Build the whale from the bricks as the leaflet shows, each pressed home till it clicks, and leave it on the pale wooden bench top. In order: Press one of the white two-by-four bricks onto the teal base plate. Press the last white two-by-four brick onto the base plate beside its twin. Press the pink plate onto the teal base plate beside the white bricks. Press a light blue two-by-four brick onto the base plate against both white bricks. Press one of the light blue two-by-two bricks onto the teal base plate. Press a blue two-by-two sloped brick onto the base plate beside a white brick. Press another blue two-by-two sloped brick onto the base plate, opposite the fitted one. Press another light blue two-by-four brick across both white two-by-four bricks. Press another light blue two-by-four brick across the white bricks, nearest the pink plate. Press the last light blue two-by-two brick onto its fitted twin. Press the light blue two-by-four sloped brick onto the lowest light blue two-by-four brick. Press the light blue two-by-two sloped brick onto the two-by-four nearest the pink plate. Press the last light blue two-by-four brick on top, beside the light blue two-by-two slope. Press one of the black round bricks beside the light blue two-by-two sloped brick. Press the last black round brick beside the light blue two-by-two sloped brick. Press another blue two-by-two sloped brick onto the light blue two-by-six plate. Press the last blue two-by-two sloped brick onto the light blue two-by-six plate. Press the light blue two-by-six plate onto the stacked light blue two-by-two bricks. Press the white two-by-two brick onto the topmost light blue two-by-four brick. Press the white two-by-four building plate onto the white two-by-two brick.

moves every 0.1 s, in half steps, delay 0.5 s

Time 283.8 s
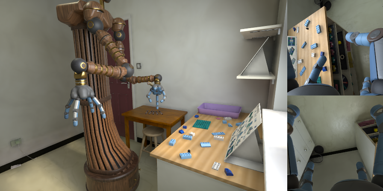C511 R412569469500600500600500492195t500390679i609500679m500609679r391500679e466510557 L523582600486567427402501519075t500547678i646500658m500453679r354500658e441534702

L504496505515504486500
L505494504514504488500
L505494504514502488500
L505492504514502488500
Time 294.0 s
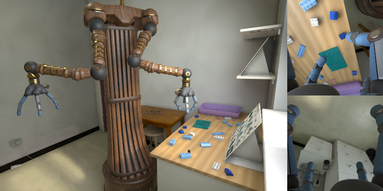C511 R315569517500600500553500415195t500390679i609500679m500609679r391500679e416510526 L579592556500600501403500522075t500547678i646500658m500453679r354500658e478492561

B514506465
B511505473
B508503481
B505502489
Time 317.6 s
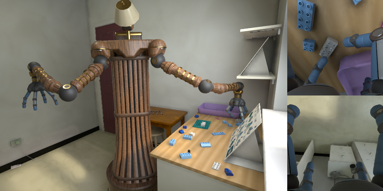C511 R299569549500600500526500404195t500390679i609500679m500609679r391500679e378539499 L712627607500600500400500505067t500542675i646500658m500455675r354500657e619545563

hold
hold
L499498502
L501498498
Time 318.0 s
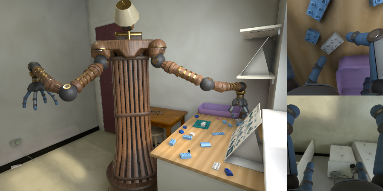C511 R299569549500600500526500404195t500390679i609500679m500609679r391500679e378539499 L715628607499600500400499491075t500547679i646500658m500453679r354500657e621543566

L505498496
L507498497501498498500
L506498499
L503498500
L500496500
hold
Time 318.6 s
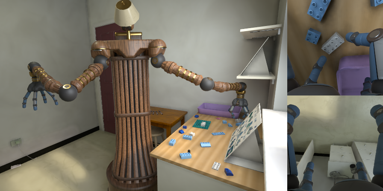C511 R299569549500600500526500404195t500390679i609500679m500609679r391500679e378539499 L716628606500600500400500492075t500547679i646500658m500453679r354500657e621543566

hold
hold
L499510502
L499520502
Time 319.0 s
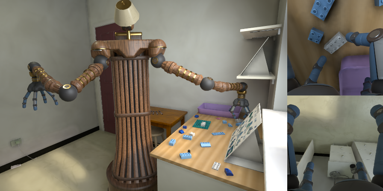C511 R299569549500600500526500404195t500390679i609500679m500609679r391500679e378539499 L717628606500600500400500491075t500547679i646500658m500453679r354500657e622542566

L498526503
L499524502
L497518500
L497512500
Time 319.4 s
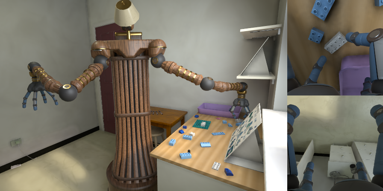C511 R299569549500600500526500404195t500390679i609500679m500609679r391500679e378539499 L717629606500600500400500491075t500547679i646500658m500453679r354500657e622543567

hold
hold
Lt500497498m500502499
Lt500495495m500504496
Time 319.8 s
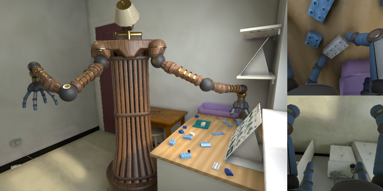C511 R299569549500600500526500404195t500390679i609500679m500609679r391500679e378539499 L717635606500600500400500491075t500547679i646500658m500453679r354500657e622545569

Lt500495494
L499498502t500495493m500506493
Lt500496494m500505493
Lt500494493m500505493
Lt500493497i499500501m500505500r501500501
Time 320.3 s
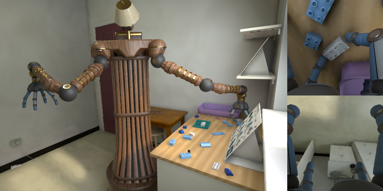C511 R299569549500600500526500404195t500390679i609500679m500609679r391500679e378539499 L717636606500600500400500491070t500544677i646500658m500455677r354500657e621545569

Lt500489497i494500505m500516497r507500506
Lt500484494i492500506m500527490
Lt500483491i492500506m500531484r508500506
Lt500482490i492500506r508500506
